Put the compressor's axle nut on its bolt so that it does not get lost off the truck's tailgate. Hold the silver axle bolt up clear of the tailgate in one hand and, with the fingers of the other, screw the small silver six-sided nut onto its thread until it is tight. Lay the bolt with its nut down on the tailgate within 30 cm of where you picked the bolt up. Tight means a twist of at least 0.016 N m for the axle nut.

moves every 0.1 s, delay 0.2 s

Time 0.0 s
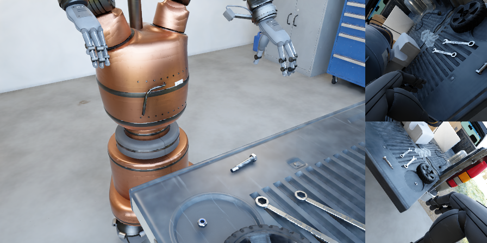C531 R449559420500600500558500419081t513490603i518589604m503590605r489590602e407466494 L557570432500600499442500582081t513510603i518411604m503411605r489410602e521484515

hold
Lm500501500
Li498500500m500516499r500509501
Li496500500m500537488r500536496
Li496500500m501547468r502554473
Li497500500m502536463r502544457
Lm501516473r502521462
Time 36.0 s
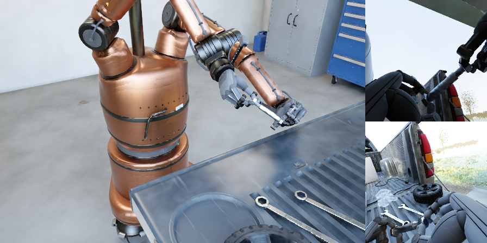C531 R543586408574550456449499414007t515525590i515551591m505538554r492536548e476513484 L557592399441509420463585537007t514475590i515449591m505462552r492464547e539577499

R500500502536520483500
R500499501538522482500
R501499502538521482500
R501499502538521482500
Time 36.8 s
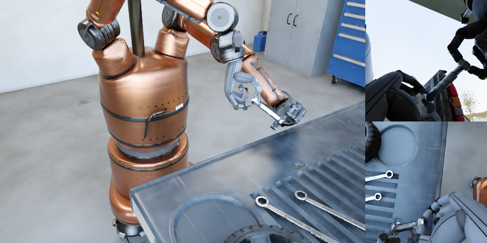C531 R544586410577553464442581494007t514525590i515551591m505538554r492536548e461516465 L557592399441509420463585537007t515475590i515448591m505462552r492464547e539577499

R500498500537521482500e475537467
R500498501533519484500e477536472
R500498501527515487500e480532478
R501498501515508492500
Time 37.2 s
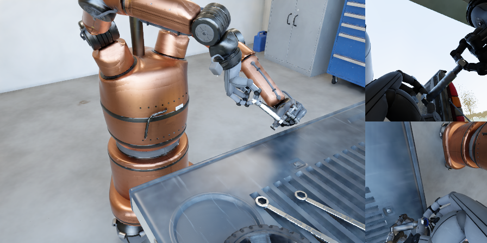C531 R544585410580549467478577560007t514525590i515551591m505538554r492536548e451530450 L557592399441509420463585537007t515475590i515448591m505462552r492464547e539577499

R501499500505503497500
R501499502501500499500
R500499501
hold
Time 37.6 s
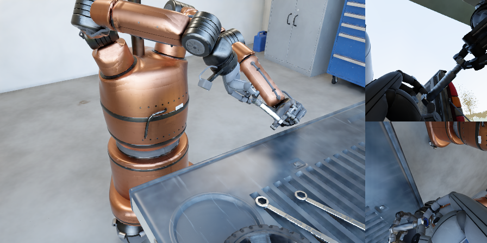C531 R544585410582548468492565576007t514525590i515551591m505538554r492536548e445538444 L557592399441509420463585537007t515475590i515448591m505462552r492464547e538577499

Rt500503499i500497499
Rt500501500i500499500
Rt500499500i500501500
Rt500497500i500503500
Rt500495500i500505500 Lt501492497
Rt499493501i499508500m500499504r500499503
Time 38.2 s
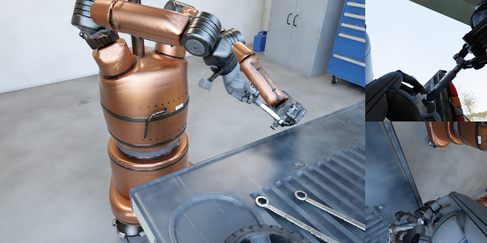C531 R544585410582548468492565576008t514524591i515551592m505538554r492536548e445539444 L557592399441509420463585537007t515475590i515448591m505462552r492464547e539577499

Rt499497500m500500505r500499504
Ri499503500m500500505r500499505
Rt500501499m500500504r500499504
Rm500499503r500499503
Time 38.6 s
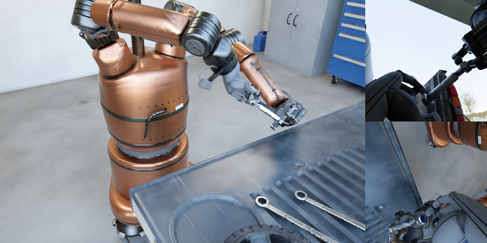C531 R544584410582548468492565576017t514518591i514559592m505537557r492535551e445539444 L557592399441509420463585537007t515475590i515448591m505462552r492464547e539577499

R499499501498499501500
R496498502490495505500m500500501e498496502
R493496504480490509500m500500501e498488505
R492496505468483515500
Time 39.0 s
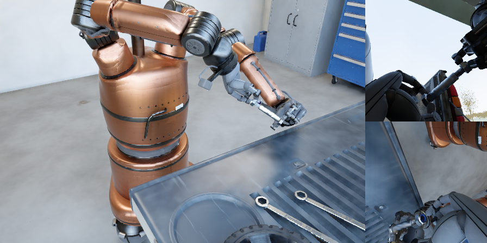C531 R544585410582548468491565575016t514519590i514559592m505536562r492534555e445538444 L557592399441509420463585537007t515475590i515448591m505462552r492464547e539577499

R493497504459478519500
R496499502455476521500e514466524
R498500500455476521500e516469525
R499500499454475521500
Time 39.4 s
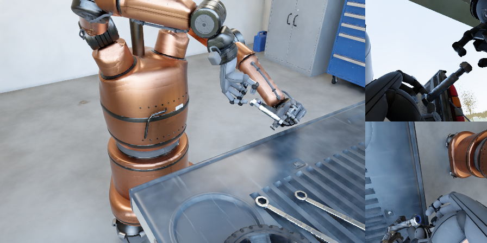C531 R542583411580550466467583544016t514519590i514559592m505536562r492534555e446529449 L557592399441509420463585537007t515475590i515448591m505462552r492464547e539577499

R499500499454475521500
R499500499454474520500
R500499499455474520500
R500499499454474520500e510499507
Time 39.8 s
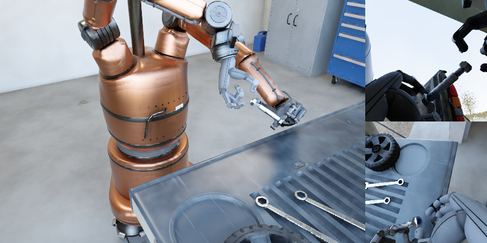C531 R541584411577550461437567461016t514519590i514559592m505536562r492534555e453518459 L557592399441509420463585537007t515475590i515448591m505462552r492464547e539577499

R500499499454474521500
R501499498455473521500
R501497499455473520500
R501498500455473520500
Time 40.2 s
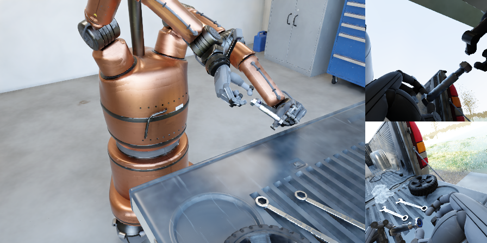C531 R540584410578548459452503413016t514519590i514559592m505536562r492534555e457516463 L557592399441509420463585537007t515475590i515448591m505462552r492464547e539577499

R501498500458474520500
R501499500474483513500
R500500501490493504500
R500499501498499500500
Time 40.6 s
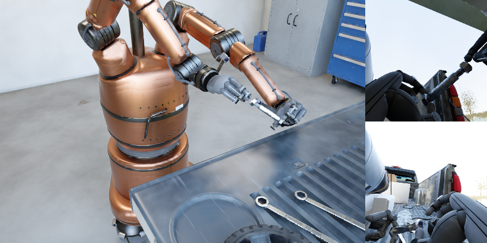C531 R541583409579546460496438422016t514519590i514559592m505536562r492534555e459520461 L557592399441509420463585537007t515475590i515448591m505462552r492464547e539577499

hold
hold
R504501499500500499500t501505500i501495500
R507504497500499498500
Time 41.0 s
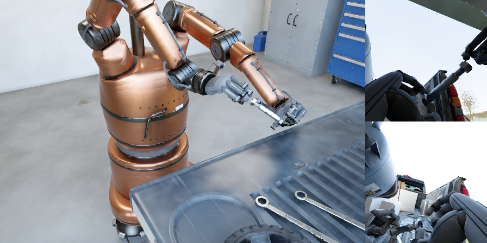C531 R541583410579546460504431427016t514519590i514559592m505536562r492534555e459520460 L557592399441509420463585537007t515475590i515448591m505462552r492464547e539577499

R508504497i501495500
R507504497i500495500
Rt500501500i500495500
Rt500502500i500495500
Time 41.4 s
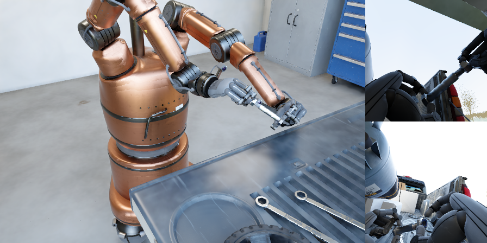C531 R543585409580545461503431427010t515523590i515555592m505536562r492534555e461523459 L557592399441509420463585537007t515475590i515448591m505462552r492464547e539577499

Rt499499500i500499499
Rt500501499i501498498m500500499
Rt500504498i501495497m500500497r500500498
Rt501506497i501494497
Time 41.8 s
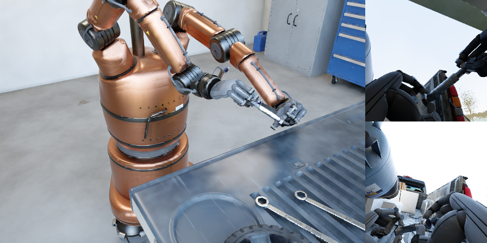C531 R544585408580545461503431427007t514524591i515551592m505536562r492534555e461524459 L557592399441509420463585537007t515475590i515448591m505462552r492464547e539577499

Rm500500497r500500497
Rt501506498i501493498m500500497
R500500500503502499500r500500498
R500500500517510492500t500507497i501493497m500500497r500500498
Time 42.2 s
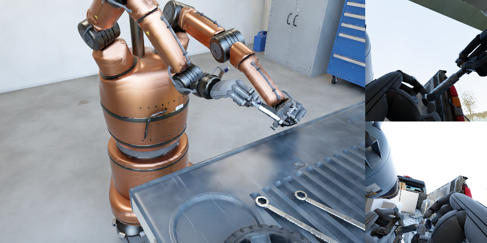C531 R544585408580545461503431427006t515525590i515551591m505536559r492534553e461524459 L557592399441509420463585537007t515475590i515448591m505462552r492464547e539577499

R500500501533518484500r500500498
R499501502541523480500m500500497r500500498
R499501501543524480500r500500498 Lt501493498i502508495
R500501501543523480500
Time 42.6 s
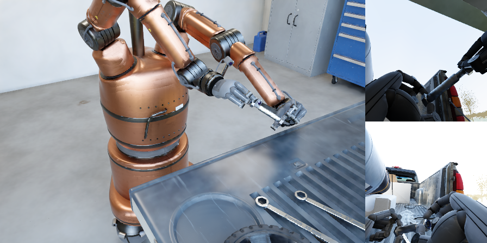C531 R544586408580545461485452414006t515525590i515550592m505537556r492534550e461522460 L557592399441509420463585537007t514475590i515448591m505462552r492464547e539577499

R500501502543523480500m500501498r500501498
R500501502543524480500e490498495
R499501502543523480500
R499502501543523480500
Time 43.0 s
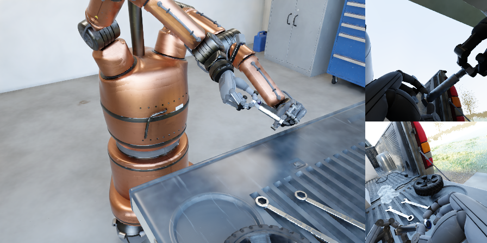C531 R544586408580544461448520417006t515525590i515550592m505537554r492534548e458519461 L557592399441509420463585537007t514475590i516449591m505462552r492464547e539577499

R500501501543523480500r500501499
R500500501543523480500
R500500501543523480500
R500500501543523480500
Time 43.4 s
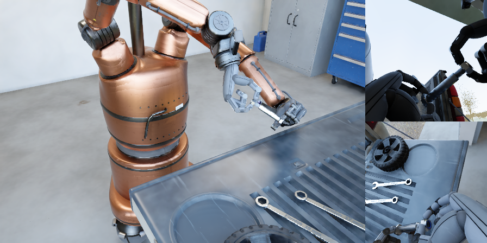C531 R544587409580545460443576469006t515525590i515550592m505538553r492535547e454521456 L557592399441509420463585537007t514475590i516449591m505462552r492464547e539577499

R500500501543523480500
R500500500543523479500
R500500500540522481500 Lt502492497
R500499500526514488500
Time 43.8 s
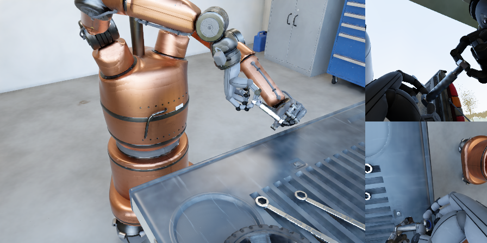C531 R544586409580545460470587539006t515525590i515551592m505538553r492536547e447531448 L557592399441509420463585537007t514475590i516449591m505462552r492464547e539577499

hold
hold
hold
R499501500t500505498i501494498
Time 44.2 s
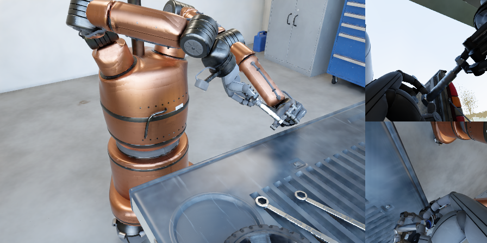C531 R544586409580545461498568573006t515525590i515551592m505538553r492536547e442538444 L557592399441509420463585537007t515475590i516449591m505462552r492464547e539577499

Rt500502499i500498499
Rt500499500i500501500
Rt500496500i500503500
Rt499494501i499505500
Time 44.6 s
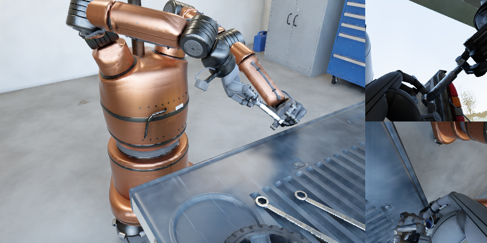C531 R544586409580545461498568573006t515525590i515551592m505538553r492536547e442538444 L557592399441509420463585537007t515475590i516449591m505462552r492464547e539577499

Rt499493500i499509499m500499504r500499504
Rt499497500i499506500m500500505r500499505
Rm500501506r500500506
Rt500501500m500500505r500499505
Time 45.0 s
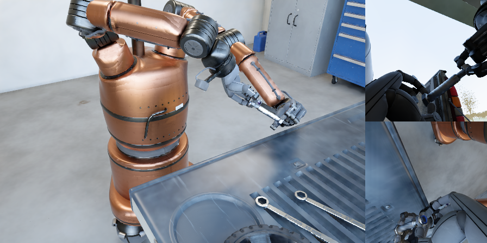C531 R544586409580545461498569573015t514520591i514556592m505537553r492535547e442538444 L557592399441509420463585537007t515475590i516449591m505462552r492464547e539577499

Rm500500504r500499504
R499499501499499501500m500499503
R496498503491495504500
R492496504480489509500
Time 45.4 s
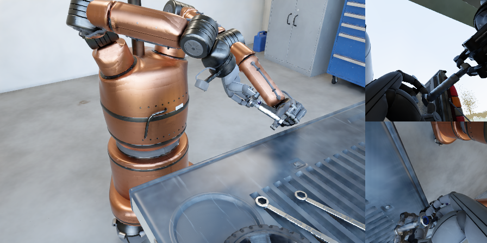C531 R544586409580545461497569573017t514519590i514560592m505537560r492534554e442538444 L557592399441509420463585537007t515475590i516449591m505462552r492464547e539577499

R492496505468483515500m500500501
R494497504459478519500
R497498502455476521500
R498499500454476521500
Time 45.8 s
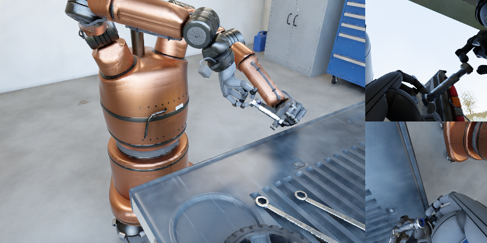C531 R542585410580545461478584550016t514519590i514560592m505537562r492534555e443531447 L557592399441509420463585537007t515475590i516449591m505462552r492464547e539577499

R498500499454475522500
R499500499454476522500e515485518
R499500499454476521500
R500499498454476521500
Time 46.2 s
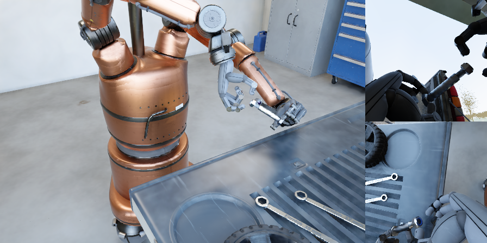C531 R541585410581544461447584485016t514519590i514560592m505537562r492534555e450519456 L557592399441509420463585537007t515475590i516449591m505462552r492464547e539577499

R500498499454475521500
R501498499454475522500
R501498499454475521500
R501498499454475521500
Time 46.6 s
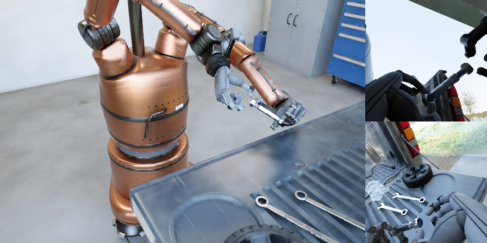C531 R540585410581544461448523418016t514519590i514560592m505537562r492534555e455517461 L557592399441509420463585537007t515475590i516449591m505462552r492464547e539577499

R501498500454475521500
R501498501457477519500
R501499501473485512500
R500499501
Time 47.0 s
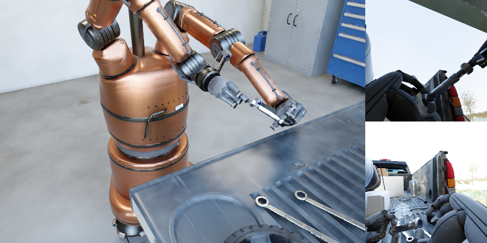C531 R540585409581545461486451414016t514519590i514560592m505537562r492534555e459520460 L557592399441509420463585537007t515475590i516449591m505462552r492464547e539577499

hold
R500499500500500500500
Rt501505500i501495500
R503502498500500499500
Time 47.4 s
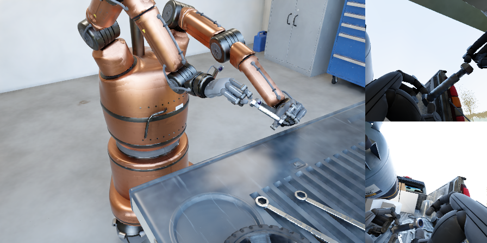C531 R540585409581544461503431427016t514519590i514560592m505537562r492534555e460522459 L557592399441509420463585537007t515475590i516449591m505462552r492464547e539577499

R505503496500499498500i501495500
R507504495i500494500
R506503496t500501500i500495500 Lt502491497i500507497
R504501499t500502500i501494500
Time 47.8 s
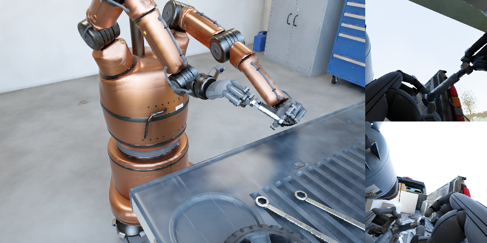C531 R541585409581544461502431428011t514523591i515555592m505537562r492534555e460523459 L557592399441509420463585537007t515475590i516449591m505462552r492464547e539577499

Rt499499500i500499499
Rt500502499i501497498m500500499r500500499
Rt500505497i501495496m500500497r500500497
Rt501507497i501494497
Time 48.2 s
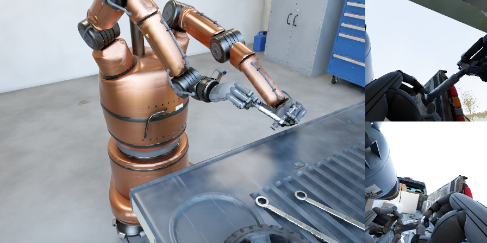C531 R543586407582543462502431428007t515524591i515551592m505537562r492534555e462525458 L557592399441509420463585537007t515475590i515448591m505462552r492464547e539577499

Ri501493497m500500497
Rt501506498m500500497r500500498
Rr500500498
R500500500503502498500m500500497r500500498
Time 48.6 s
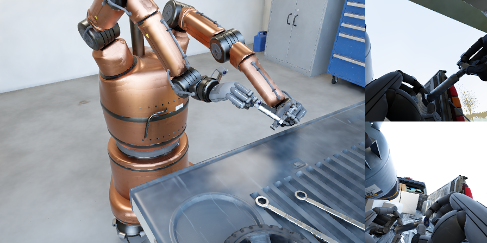C531 R544586407582543462502431428006t515525590i515550591m505537560r492534553e462525458 L557592399441509420463585537007t515475590i515448591m505462552r492464547e539577499

R500500500518509492500
R500501501534517485500m500500497r500500498
R499501502542522481500
R499501502543523480500
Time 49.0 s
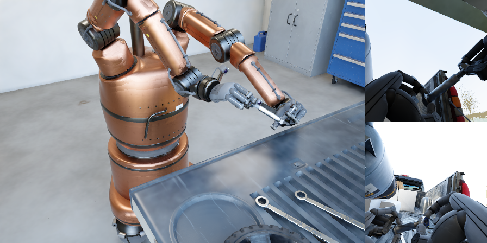C531 R544586407582543462495439421006t515525590i515550591m505537556r492534550e461524458 L557592399441509420463585537007t515475590i515448591m505462552r492464547e539577499

R500501501543522480500t500506497m500501498r500501499
R500501501544522481500e489494499
R499501501544522481500
R500501502544522480500r500501499
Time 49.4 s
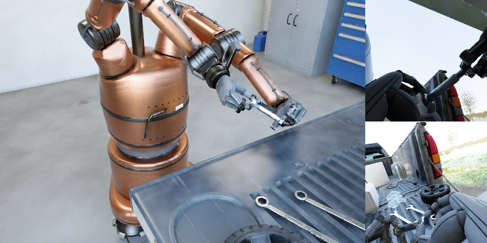C531 R543587407582542461456503410006t515525590i515550592m505537554r492534549e459520460 L557592399441509420463585537007t515475590i515448591m505462552r492464547e539577499

R500501502543522481500
R500500501544522481500e486512485
R500501501544522480500
R499501501544522480500
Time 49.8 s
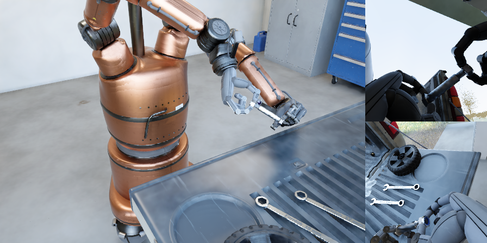C531 R544587408582542461443565450006t515526590i515550591m505538553r492535548e454520458 L557592399441509420463585537007t515475590i515448591m505462552r492464547e539577499

R500500502544522481500
R500500502544522481500
R500499501544522480500
R500499500541520481500
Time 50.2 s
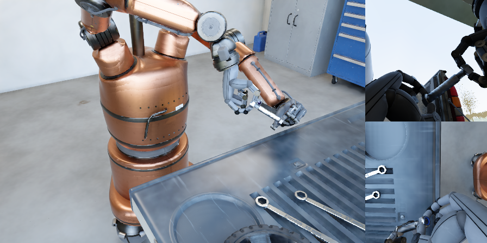C531 R544587408582543461462590520006t515526590i515550591m505538553r492535547e448529450 L557592399441509420463585537007t515475590i515448591m505462552r492464547e539577499

R500499500525513488500
R500499501509505496500
hold
hold
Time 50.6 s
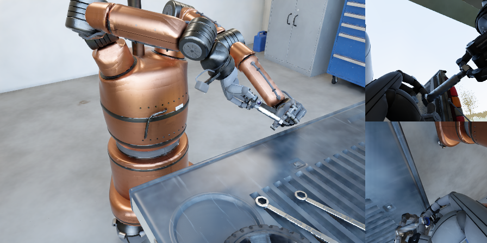C531 R544587408582543461497570571006t515526590i515550591m505538553r492535547e441540443 L557592399441509420463585537007t515475590i515448591m505462552r492464547e539577499

hold
hold
hold
R500500501
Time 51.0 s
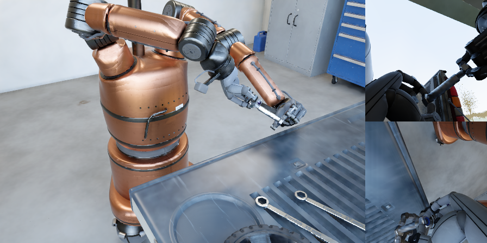C531 R544587408582543461498569572006t515526590i515550591m505538553r492535547e441540443 L557592399441509420463585537007t515475590i515448591m505462552r492464547e539577499

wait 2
R499500500
hold
Rt501503499i501496499
Rt500500499i500499500
